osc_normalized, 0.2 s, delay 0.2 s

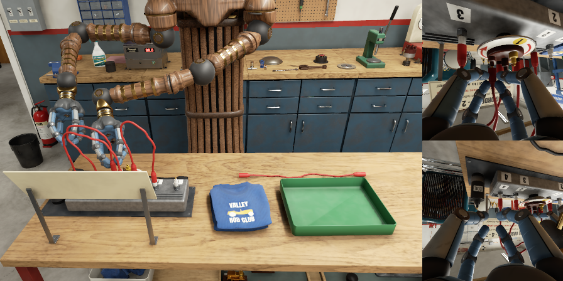R 659 -565 208, 79 20 -57, 22 78 58, 31, tips 0 -26 179, 25 0 179, 0 25 178, -25 0 179. L 781 -352 187, 80 28 -53, -58 58 -57, 19, tips 0 25 178, 25 1 179, 7 -13 176, -12 8 175. Base. Camera 1666 50 787, -86 -4 -51, -3 100 -3

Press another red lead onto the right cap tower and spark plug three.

[0.000, 0.000, 0.000, 0.000, 0.000, 0.000, 0.68, 0.000, 0.000, 0.000, 0.000, 0.000, 0.000, 0.000, 0.000, 0.000, 0.000, 0.000, 0.000, 0.002, 0.003, -0.006, 0.000, 0.000, 0.000, 0.96, 0.000, 0.000, 0.000, 0.000, 0.000, 0.000, 0.000, 0.000, 0.000, 0.000, 0.000, 0.000, 0.000, 0.000, 0.000]
